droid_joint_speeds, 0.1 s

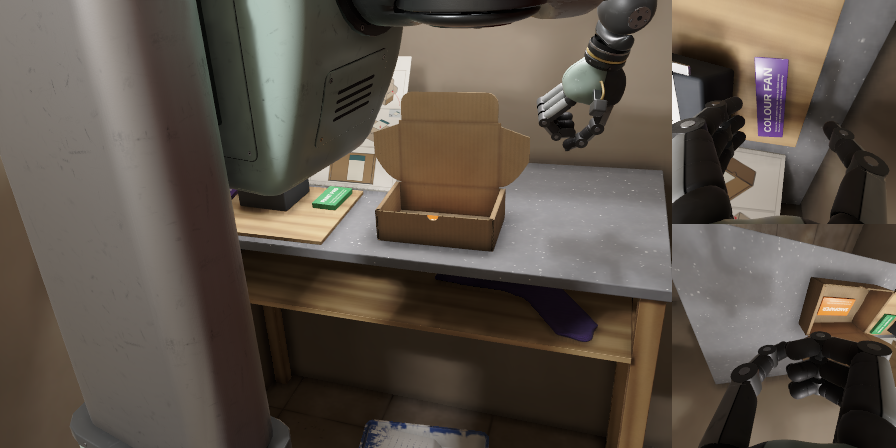R joints 86 38 -94 83 -64 5 20, 632 -160 201, 13 31 -94, -43 87 23, 0, tips 0 -1 145, 23 11 109, 0 11 108, -23 11 108. L joints 86 57 -122 57 -58 15 25, 528 589 78, 0 1 -100, -34 94 1, 92, tips 0 56 145, 23 -54 146, 0 -54 147, -23 -54 147. Torso joints 838. Base. Camera -403 -446 594, 71 54 -45, 56 -82 -9

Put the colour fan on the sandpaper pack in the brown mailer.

[0.01, 0.00, 0.00, -0.01, -0.01, 0.01, 0.00, 1.00, 0.000, 0.000, 0.000, 0.000, 0.000, 0.000, 0.000, 0.000, 0.000, 0.000, 0.000, 0.000, 0.02, -0.01, -0.04, 0.00, 0.01, 0.02, 0.01, 0.26, 0.000, 0.000, 0.000, 0.000, 0.000, 0.000, 0.000, 0.000, 0.000, 0.000, 0.000, 0.000, -0.004, 0.000, 0.000, 0.00]
